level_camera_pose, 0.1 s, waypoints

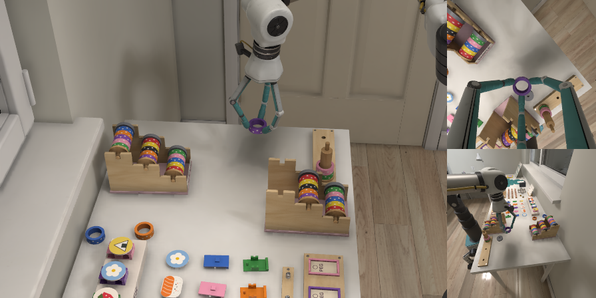R 59 970 1255, -8 100 5, 98 7 20, 36, tips 0 -23 198, 22 13 199, -22 13 199. Base. Camera 1115, -1 64 77, 100 2 0
R515742564492600505598507520036t500500500i500500500m500500500 B500500500

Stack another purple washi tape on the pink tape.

R532740558493600504597506522022t500519494i475485490m524486491
